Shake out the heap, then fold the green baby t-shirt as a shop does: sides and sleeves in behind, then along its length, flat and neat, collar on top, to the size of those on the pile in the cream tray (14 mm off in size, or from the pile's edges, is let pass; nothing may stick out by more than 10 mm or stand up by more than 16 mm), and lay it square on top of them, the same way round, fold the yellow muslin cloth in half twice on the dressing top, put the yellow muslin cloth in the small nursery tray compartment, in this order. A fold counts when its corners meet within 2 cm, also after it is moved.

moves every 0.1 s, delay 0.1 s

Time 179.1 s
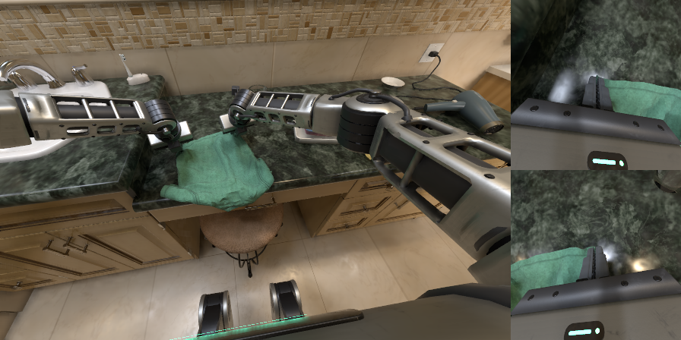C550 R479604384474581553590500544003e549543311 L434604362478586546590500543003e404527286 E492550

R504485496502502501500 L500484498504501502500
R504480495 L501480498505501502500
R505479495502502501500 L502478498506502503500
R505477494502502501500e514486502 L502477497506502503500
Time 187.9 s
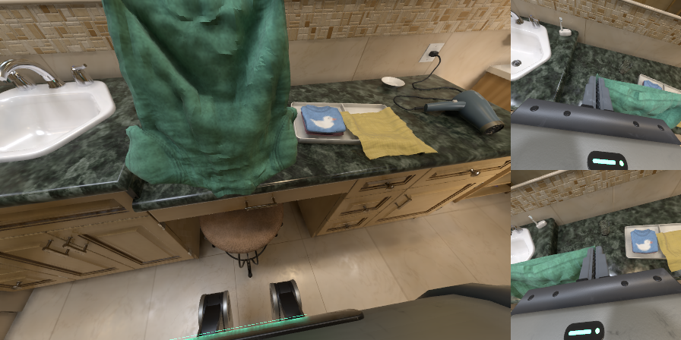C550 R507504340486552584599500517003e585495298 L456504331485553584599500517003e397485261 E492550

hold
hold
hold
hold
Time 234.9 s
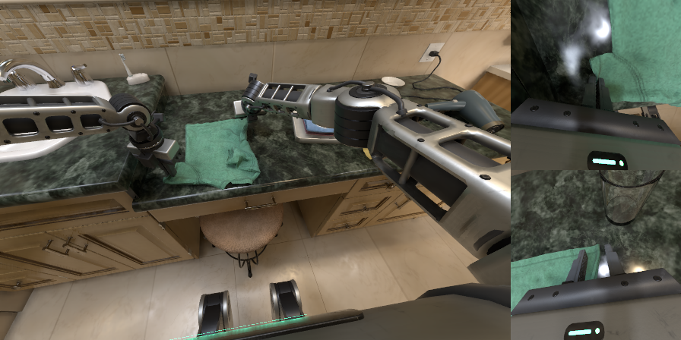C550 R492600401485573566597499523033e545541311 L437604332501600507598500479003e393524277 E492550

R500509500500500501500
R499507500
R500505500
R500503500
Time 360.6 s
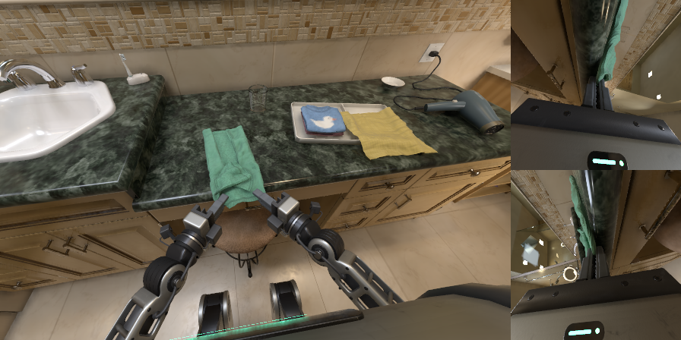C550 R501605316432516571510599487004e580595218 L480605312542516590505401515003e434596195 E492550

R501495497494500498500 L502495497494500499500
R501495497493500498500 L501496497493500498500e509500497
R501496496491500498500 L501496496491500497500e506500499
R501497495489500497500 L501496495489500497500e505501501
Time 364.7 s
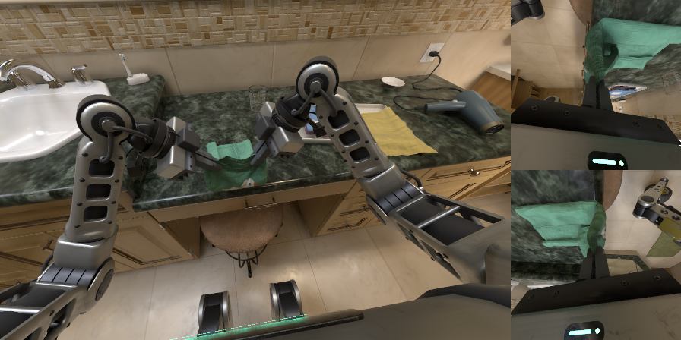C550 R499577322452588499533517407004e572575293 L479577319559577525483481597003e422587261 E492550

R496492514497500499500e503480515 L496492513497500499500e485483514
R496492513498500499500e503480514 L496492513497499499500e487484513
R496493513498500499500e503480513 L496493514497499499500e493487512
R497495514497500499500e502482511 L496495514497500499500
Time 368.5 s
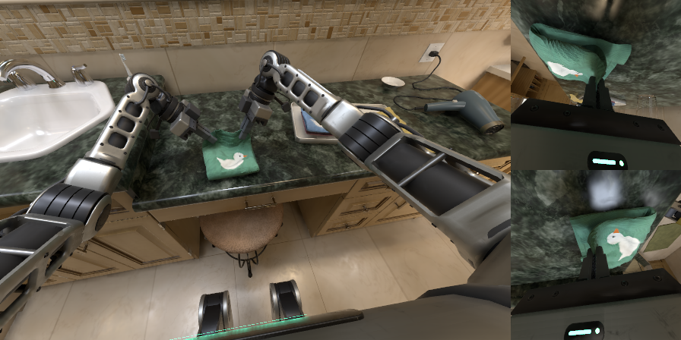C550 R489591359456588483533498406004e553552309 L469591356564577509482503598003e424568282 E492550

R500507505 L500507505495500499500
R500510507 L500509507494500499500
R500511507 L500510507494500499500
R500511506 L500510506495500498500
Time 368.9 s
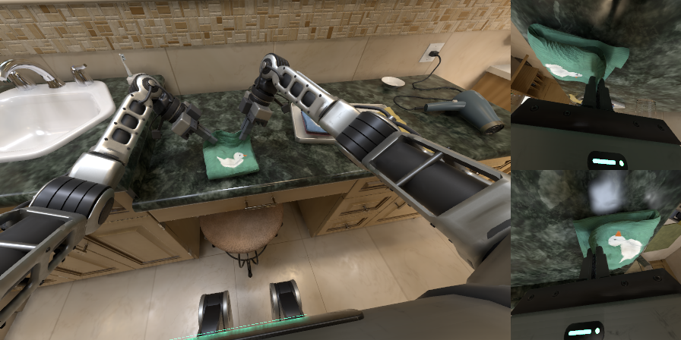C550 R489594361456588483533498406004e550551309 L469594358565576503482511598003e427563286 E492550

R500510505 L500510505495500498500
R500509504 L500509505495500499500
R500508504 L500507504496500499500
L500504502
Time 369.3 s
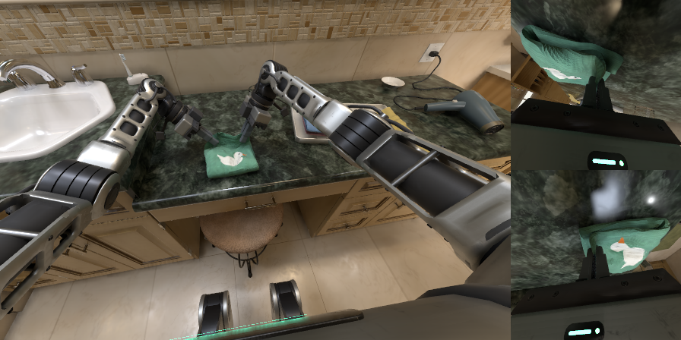C550 R489598363456588483533498406004e547550309 L469598360567575497483519597003e431558290 E492550

R500502501
R500501500501500500500 L500500500
hold
hold
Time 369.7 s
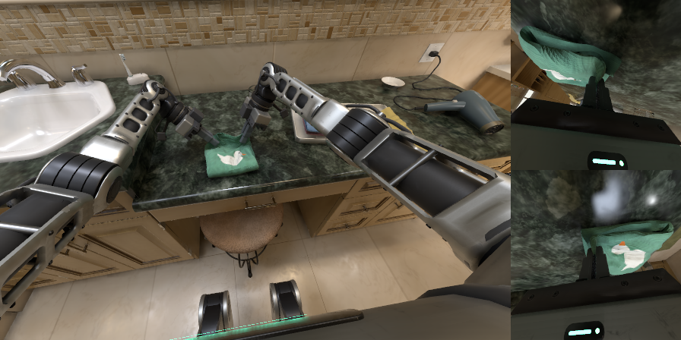C550 R489599364456588484533499406004e547551309 L469598360567574497483519597003e431558290 E492550

hold
hold
R500500500500500500510 L500500500500500500506
R500500500500500500514 L500500500500500500514
hold
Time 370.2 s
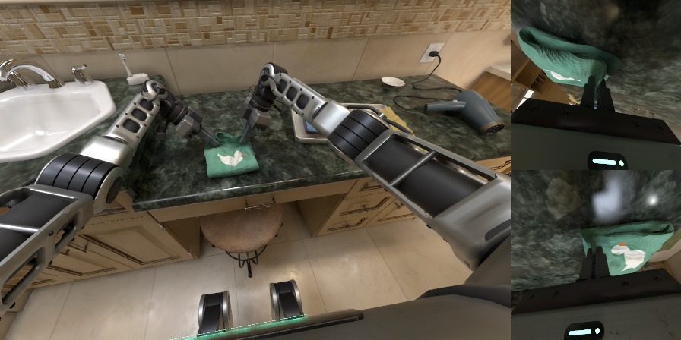C550 R489599364456588484533499406018e547551309 L469598360567574497483519597017e431558290 E492550

R500499500500500500507 L500500501501500501507
R500499501 L500499501
R500499501501500500500 L500499501501500500503
R500498501502500500500 L499498501502500500500
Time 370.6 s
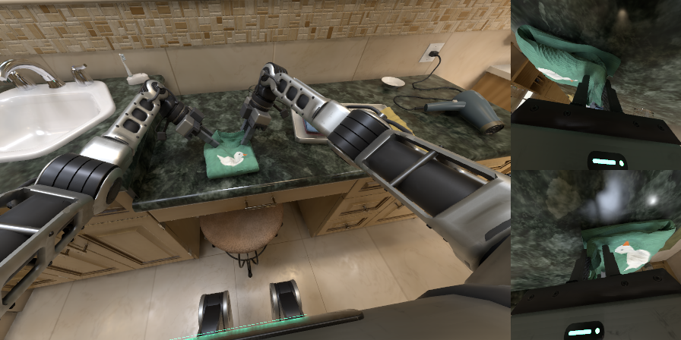C550 R489599364456588484533499406025e547550309 L469598361566575498483518597027e431558290 E492550

R501497502502500500505 L497497502504500501500
R502494504503500501500 L495494503505500502500
R502491505504500502500 L494493503506500502503
R502490505504500502500 L494492503507500502500
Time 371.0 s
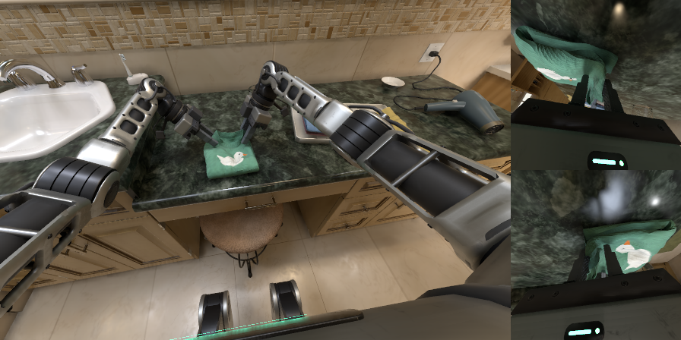C550 R490597365456589487533503406030e550551309 L467596362565576502482512598030e428560288 E492550

R503489505505500501500 L493490503508500502500
R504486506505500501500 L491488503508500502500
R505484505505500501500 L491486502508500502500
R506482505505500502500 L489483502508500502500
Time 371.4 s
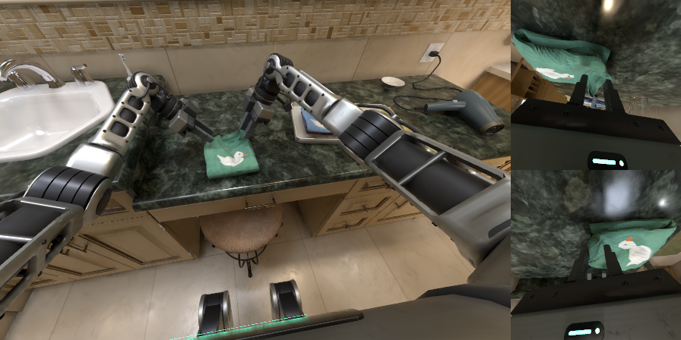C550 R491591367454588494533511406030e554551309 L464592363562577511482500598030e424562286 E492550

R506481505505500502500 L489482502508500502500e492504495
R506482505504500501500 L490484501507500502500
R505485504503500501500 L492487501506500501500
R503492503 L495492501
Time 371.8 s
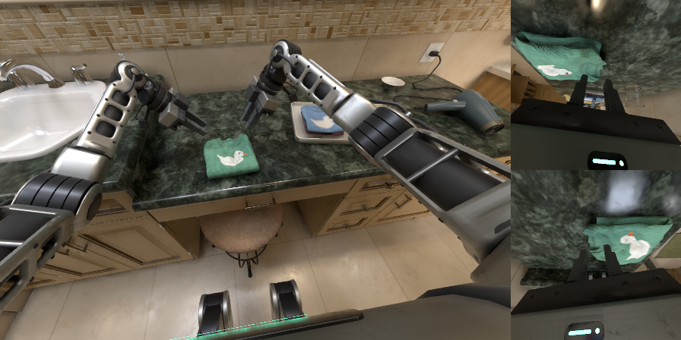C550 R493583369452588500533518407030e558549310 L460584364560577520482489598030e420563284 E492550

hold
R499500500
hold
hold
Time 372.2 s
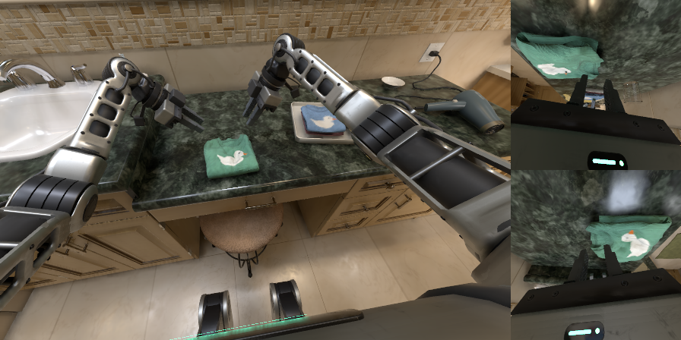C550 R494582370452587500533519407030e558549310 L459583364560577521482487598030e420563284 E492550

hold
R500501499503498500500 L500500500503503502500
R500501499505495499500 L501501500505505504500
R500502499506493499500 L501501500506506505500
R499501500506492499500 L501502499506506505500
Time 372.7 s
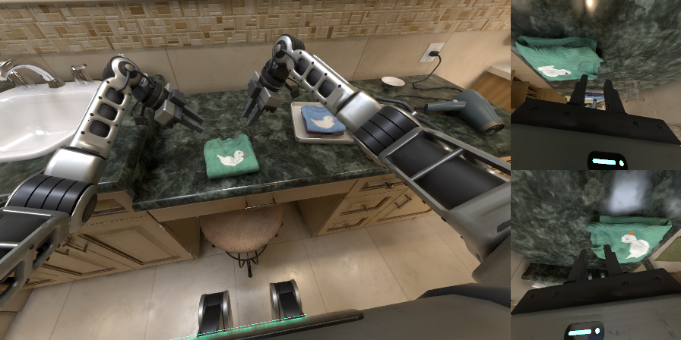C550 R494582370452588502537523410030e559550310 L459583364558578522488482598030e419563284 E492550

R499502499507491499500 L500502499507507505500
R499501499508490499500 L501502499508508506500
R499501499509490498500 L501501499509509507500
R499501499509489498500 L502501499509509507500
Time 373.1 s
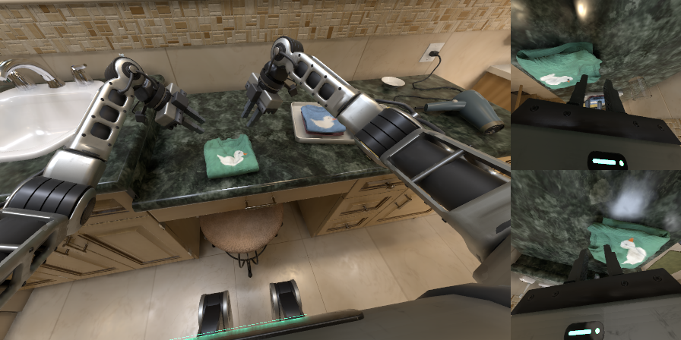C550 R493583369453588505550531419030e561551309 L460584363554580525500470595030e418564283 E492550

R499501499509488498500 L501502499509510507500
R500502499509488498500 L501502500509511508500
R499502499510488497500 L501501499509511509500
R499502498511487497500 L502501499509511509500
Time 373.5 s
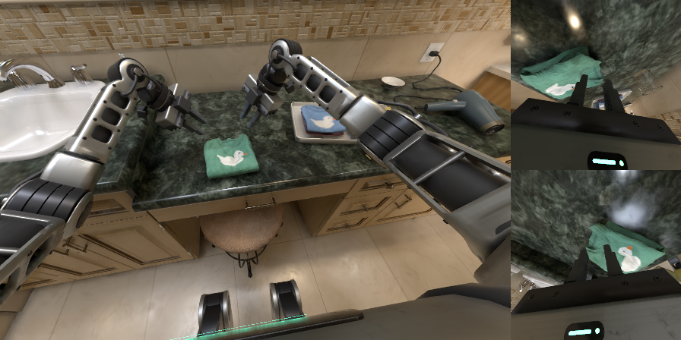C550 R493583369455589510564540434030e562551309 L460585363549583528519459589030e417564282 E492550

R499501498511486497500 L502502499510512509500
R499501499511486497500 L502502500510513509500
R499501499511486496500 L501501499509513510500
R499502498510486496500 L501501499509513511500
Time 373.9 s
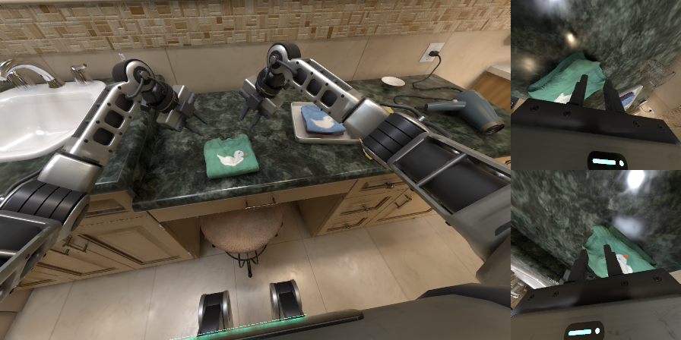C550 R493584368457589515577546456030e565552308 L461585363543585532541451577030e416564281 E492550

R498501498511486496500e502504498 L502501499509513511500
R498502499511485496500 L501502499509513511500
R498502499511485495500 L501501499509513511500
R499502498511486495500 L502502499508514511500
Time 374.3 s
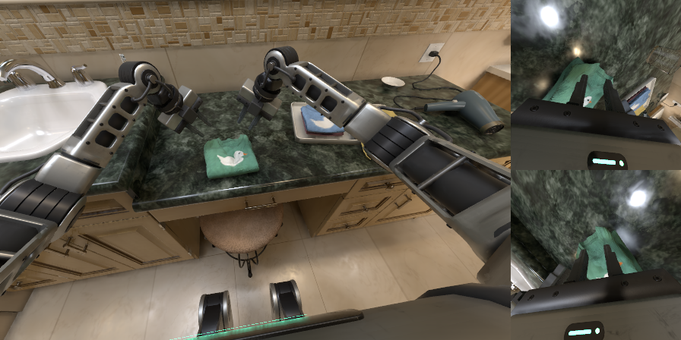C550 R492585368458589520587545481030e566553308 L461586362535587536562450560030e414564281 E492550

R499502498511486495500 L502501499508514511500
R500502498510486495500 L502502499508513511500
R499502498510486495500 L501502499507513511500
R499502499510486494500 L501502499506513511500
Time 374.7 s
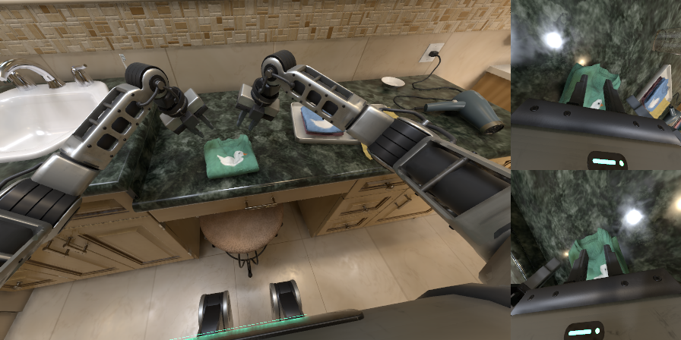C550 R492586367460588526592539507030e568553307 L462587362528587540580456540030e413563281 E492550

R499502499510487494500 L502501499506513511500
R499502498509487494500 L502502499506512511500
R499502498509488495500 L502502499506512511500
R498502499508488495500 L502502499505511510500
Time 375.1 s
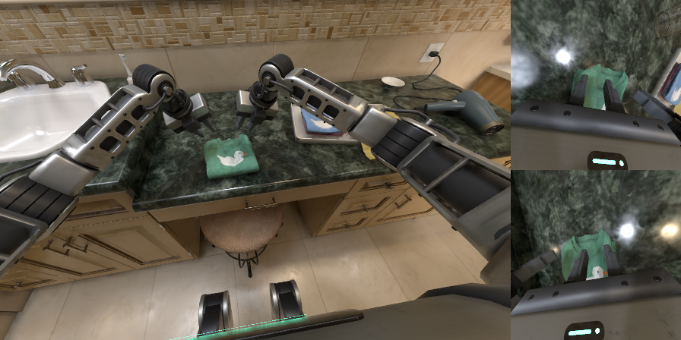C550 R491587366462587531591528530030e569553307 L463588361521588543593468520030e412561281 E492550

R498503498508489494500 L502502499504511510500
R498503498508489494500 L501502499504510510500
R499503499507490495500 L501502499504509509500
R499502499506491496500 L501503499503509508500
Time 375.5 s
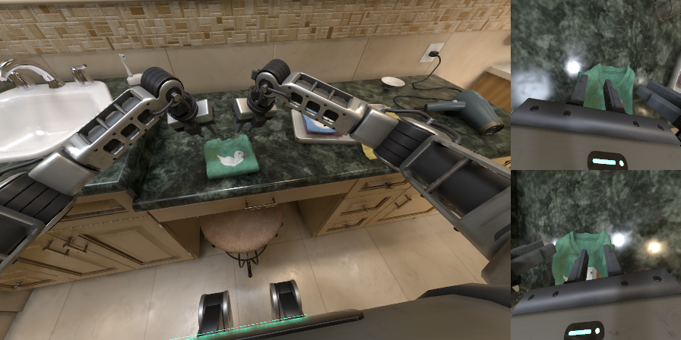C550 R490588365464586535586516548030e570553307 L464589361515588546598482503030e412560282 E492550

R500503498506492496500 L501503500503508508500
R500503498506492496500 L502503499503508507500
R499504498505493496500 L502502499502507506500
R499503499504494497500 L501503499501505505500
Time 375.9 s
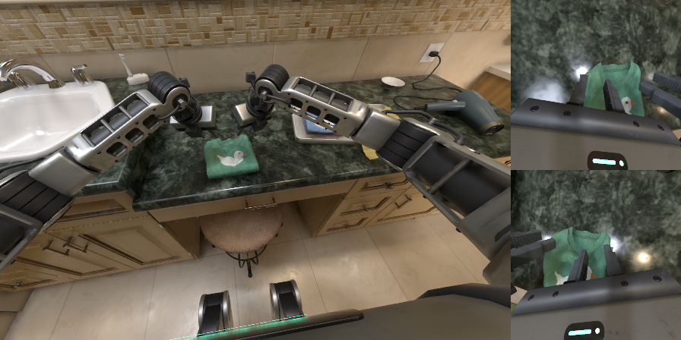C550 R490589365465585538580506559030e571553307 L464590361511587548599493490030e412560282 E492550

R499503499503496497500 L501503499501504504500
R500504499502497498500 L501504499501504504500
R499504498502497499500 L501504500501503503500
R499505498501498499500 L501504500
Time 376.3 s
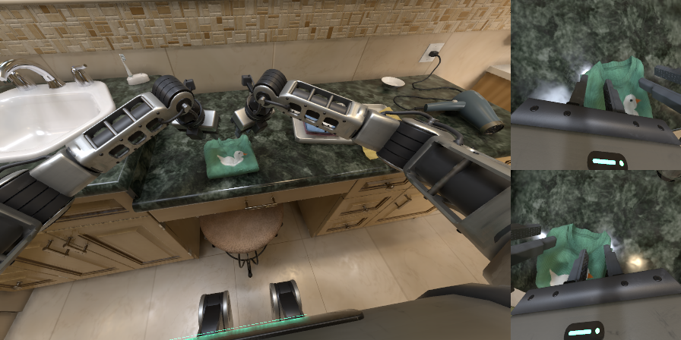C550 R490591364465585540577501564030e571553307 L465591360509587549599499484030e412559282 E492550

R499507499 L501506499
R499509499 L501508499
R500512499 L501512500
R500515498 L501514499
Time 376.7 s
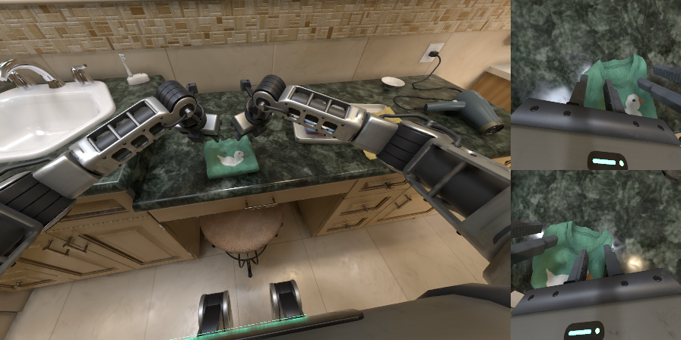C550 R489594364466585540576500565030e571555306 L465594360508587549599500483030e412561281 E492550

R500516499 L501516499e503510496
R499515499 L501515500
R500514499 L501513500
R500511499 L500510499
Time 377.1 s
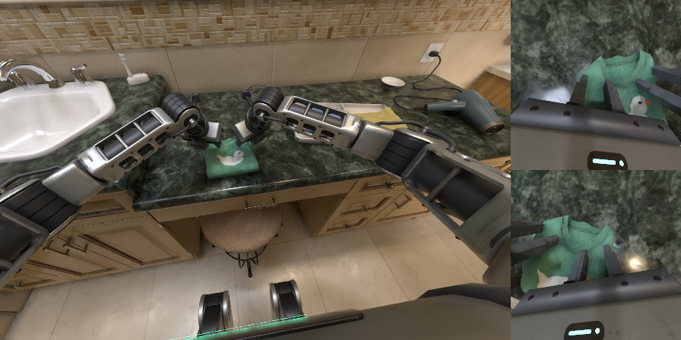C550 R489601363466585540576500565030e571558305 L466601360508587549599500483030e413564280 E492550

L500506500
R500502500
hold
hold
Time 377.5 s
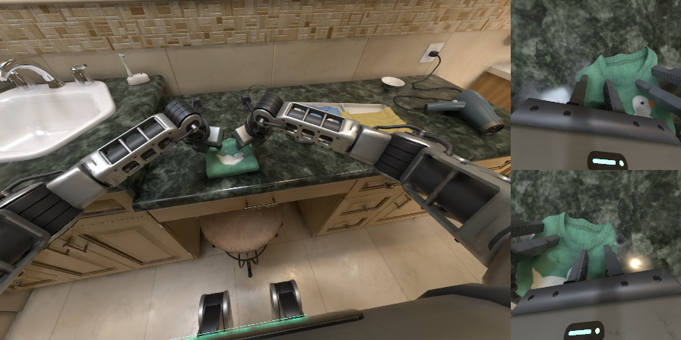C550 R489602363466585540576500565030e571558305 L466603360508587549599500483030e413565280 E492550

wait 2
R500501505501500500500 L500500505501500500500
R499501510501500501500 L499500510
R499501514501500501500 L499500514502500500500
R499500516502500501500 L499500517503500500500
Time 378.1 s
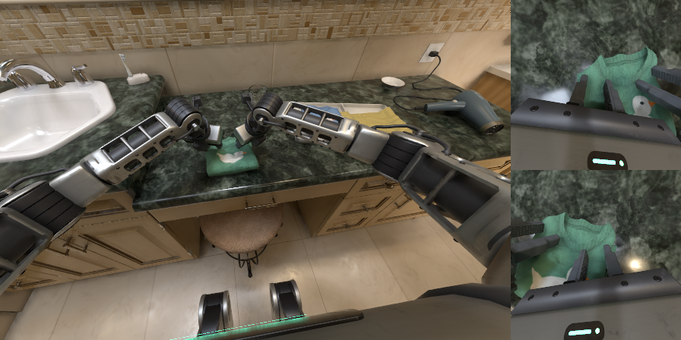C550 R489603366465584541576500565030e569558305 L465603363509586550599500483030e415564281 E492550

R498500517502500502500 L499500519503500500500
R498501519502500502500 L499500520502500499500
R499501520502500502500 L499501520502500499500
R498500520502500502500 L498500521503500500500
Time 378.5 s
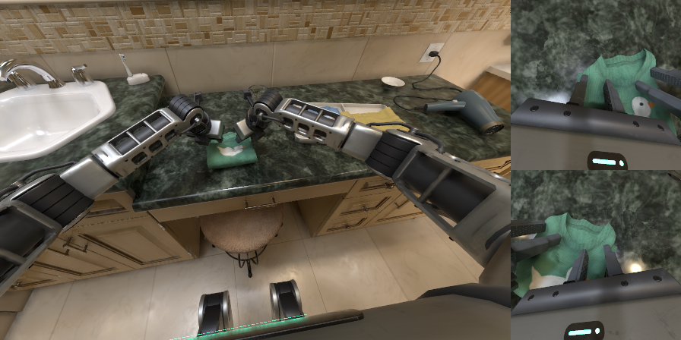C550 R488602374462582543576500565030e566557306 L465603372509584553599500483030e419563284 E492550

R498500520503500502500 L499500521504500500500
R499501520503500502500 L499500520504500499500
R499501519502500502500 L499500518503500499500
R499500518502500502500 L498500517503500499500
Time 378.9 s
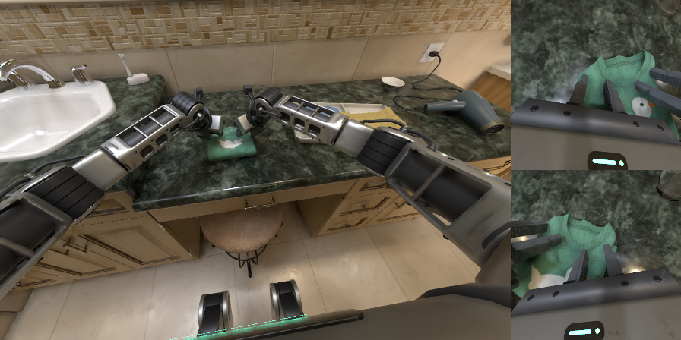C550 R488602383460579546576500565030e562557307 L464602380510581557599500483030e423561286 E492550

R499500516503500502500 L499500514503500500500
R500500514503501501500 L499499511503500500500
R499496512503500502500 L500495508503500500500
R500490511503500502500 L499491507504500499500
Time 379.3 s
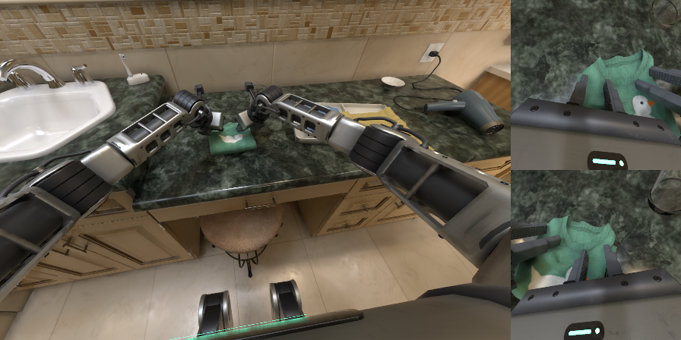C550 R487602388458576549576500565030e558556307 L464602385510579561599500483030e425560288 E492550

R501484511503500502500 L499484506504500499500
R500479510503500502500 L499480505504500499500
R500480508502500502500 L499481504
R501484506501500502500 L500485503502500500500
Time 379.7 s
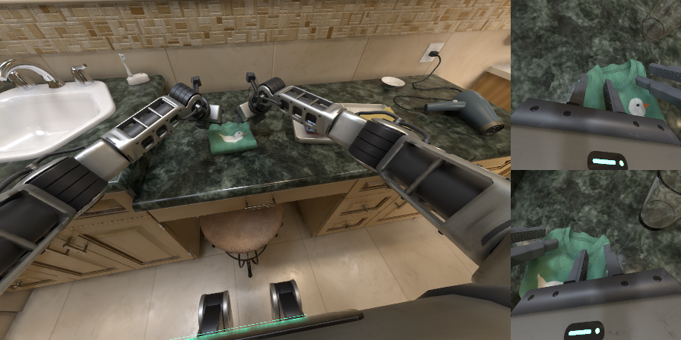C550 R488594393456573552576500565030e558553309 L464594387511575565599500483030e424558288 E492550

R501491504501500501500 L500491502
hold
R500500500
hold
R500501500 L500500501
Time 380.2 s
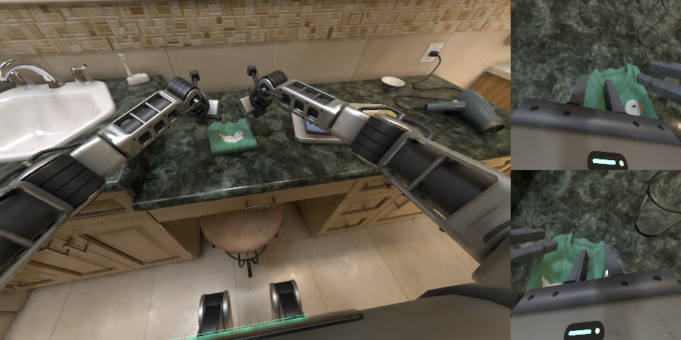C550 R488592394455572553576500565030e559552309 L464592388511575566599500483030e424557288 E492550

R499503503501500501500 L501503504
R498506507502500502500 L501506507
R498509509503500503500 L501509510499500500500
R497510510504500503500 L501510512
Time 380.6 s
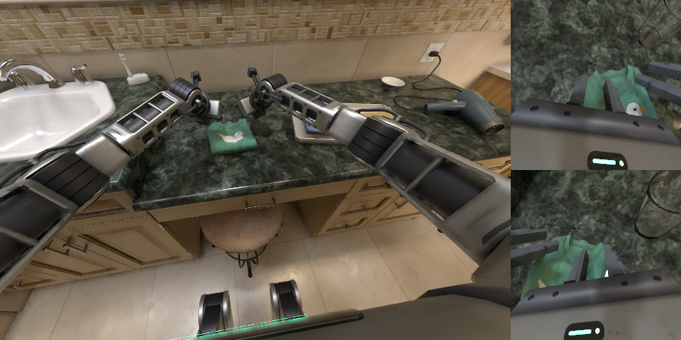C550 R487594396453570554576500565030e557553308 L464594391511575565599500483030e427556290 E492550

R497510509503500503500 L502510511499500500500
R498510508503500502500 L501510508
R499511505502500502500 L500511505
R500512502 L500512503
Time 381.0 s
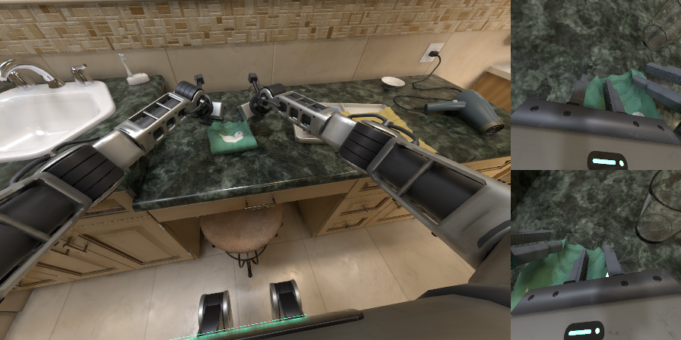C550 R486598399451566557576500565030e553555308 L464599394511576565599500483030e433555291 E492550

R499512501501500501500 L500513502
R499512501 L500512501500500500497
R500510501 L500510501500500500496
R500507501 L500507500
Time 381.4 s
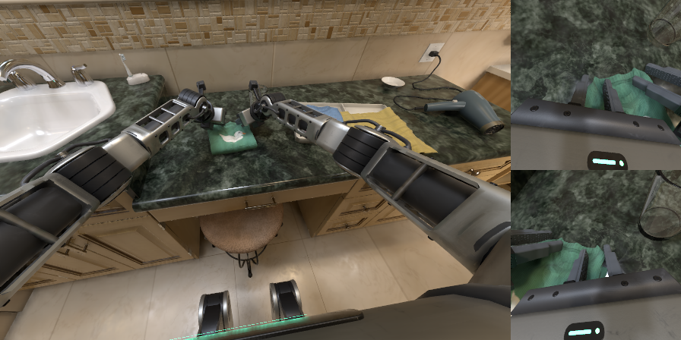C550 R486603400450564558576500565030e551557307 L464604395511576565599500483026e435556291 E492550

hold
R500503500500500500497
hold
R501503500500500499495
